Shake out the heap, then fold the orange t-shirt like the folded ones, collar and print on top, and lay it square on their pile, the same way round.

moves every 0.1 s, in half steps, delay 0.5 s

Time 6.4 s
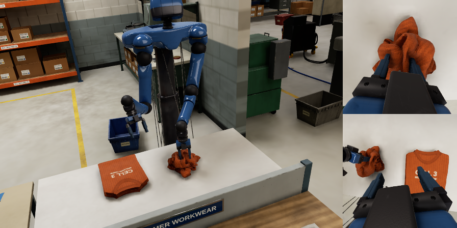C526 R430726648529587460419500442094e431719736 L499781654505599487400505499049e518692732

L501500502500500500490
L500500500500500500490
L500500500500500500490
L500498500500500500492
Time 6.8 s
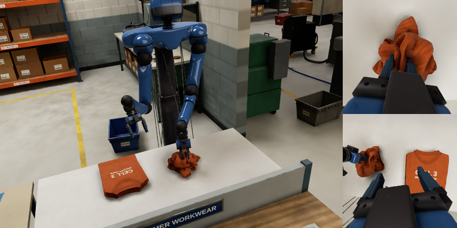C526 R430726648529587460419500442094e431719736 L499781654505599487400505499029e518691732

L501500502500500500495
L500500500500500500495
L500500500500500500495
L500498500
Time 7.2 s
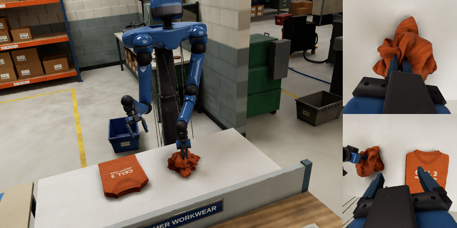C526 R430726648529587460419500442094e431719736 L499781654505599487400505499011e518691732

hold
hold
hold
hold
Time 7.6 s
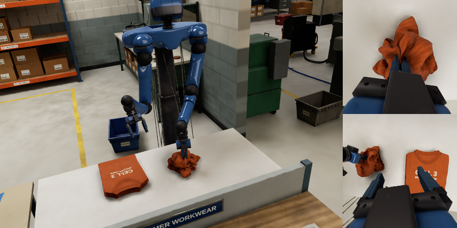C526 R430726648529587460419500442094e431719736 L499781654505599487400505499009e518691732

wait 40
R501494497497500499500 L507472495496498500500
R502488495497500497500 L516442491493496499500
R503484497497498497500 L521428493490494498500
R503484497497498497500 L524422494490494498500
R503484497497498497500 L523422492490494498500
R502484495496498495500 L522422490490494498500
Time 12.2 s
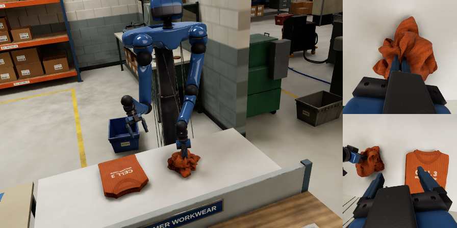C526 R430726648529587460419500442094e431719736 L499780654505599487400505499009e519694734

R502486495496498495500 L522422490490492498500
R502486495497500497500 L523420492490492498500
R502484495495498498500 L523420492489494496500
R503484497494498496500 L523422492489494496500
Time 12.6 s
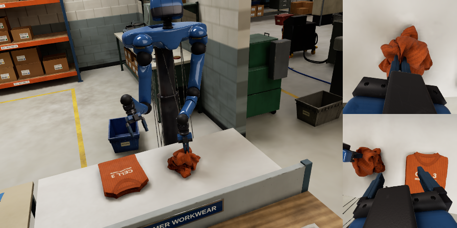C526 R430723647532585458419500441094e430719735 L504764652507598480400506494009e522701741

R503484497 L524420494490494498500
R504484494497498497500 L524418494488494499500
R504484494496498495500 L525418491488494497500
R503486497496498495500 L525420491486494497500
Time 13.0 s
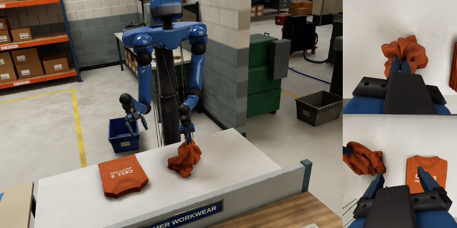C526 R431719646534583455420501440094e430718733 L509747650510596472401507489009e524703743

R503484497497498497500 L525418491484496498500
R502484495497498497500 L525416493483496496500
R502484495495498498500 L525414493483496496500
R503484497495498498500 L525416493483496496500
